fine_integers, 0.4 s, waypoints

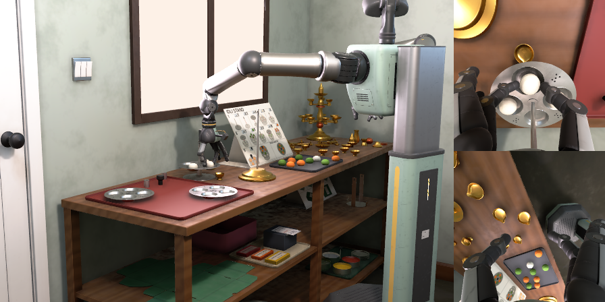R 486 -385 201, 0 0 -100, -100 0 0, 64, tips 0 -42 145, 23 99 132, 0 40 147, -23 99 132. L 503 551 73, 1 -1 -100, -22 98 -1, 34, tips 0 27 145, 23 -86 141, 0 -24 146, -23 -87 141. Base. Camera -1433 1884 532, 79 -58 -17, -59 -81 0
48594,-38460,20056,22203,-22184,-61,6413,0,-4180,14508,2303,9949,13194,0,4002,14677,-2303,9950,13193,50270,55067,7262,-3475,31160,-217,3397,0,2736,14496,2303,-8642,14054,0,-2431,14641,-2303,-8673,14059,0,0,0

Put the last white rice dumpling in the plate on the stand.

48586,-38465,20060,22204,-22184,-55,6506,0,-4261,14513,2303,10343,12801,0,4069,14712,-2303,10343,12800,50273,54943,7806,-3471,31155,-221,4789,0,3336,14496,2303,-10020,13137,0,-3231,14641,-2303,-9955,13141,6,-4,4
